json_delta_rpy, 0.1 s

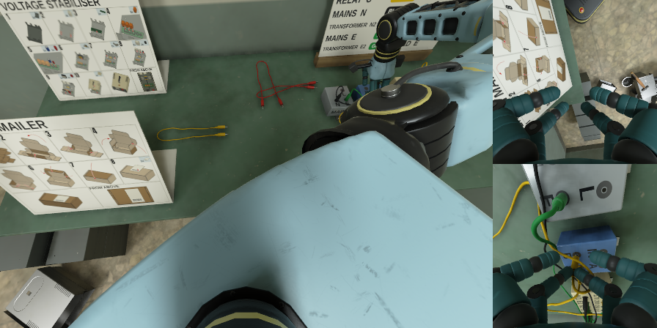R 184 -689 83, -23 -16 -96, 71 -70 -5, 33, tips 19 -24 109, 19 24 109, -19 6 126, -19 -10 129. L 460 333 327, -1 -1 -100, -67 74 0, 32, tips 19 24 109, 19 -24 109, -19 -17 131, -19 17 131. Base. Head -40 68. Camera 95 -34 592, 29 -25 -92, -64 -76 0

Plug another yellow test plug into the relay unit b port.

{"right": {"position": {"x": -0.7, "y": -0.1, "z": -1.4}, "rotation": {"roll": -0.1, "pitch": 0.0, "yaw": 0.0}}, "left": {"position": {"x": 0.0, "y": 0.3, "z": -0.1}}}
